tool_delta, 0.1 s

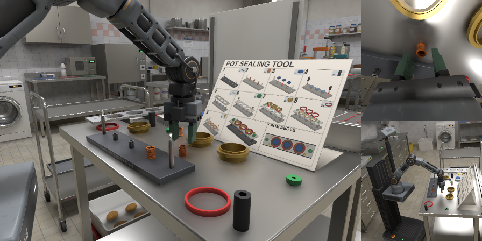R 4 217 672, 0 100 -1, 93 0 -36, 42. Base. Camera 273, 0 24 97, 100 1 0

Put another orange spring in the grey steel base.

R497498523500500500500
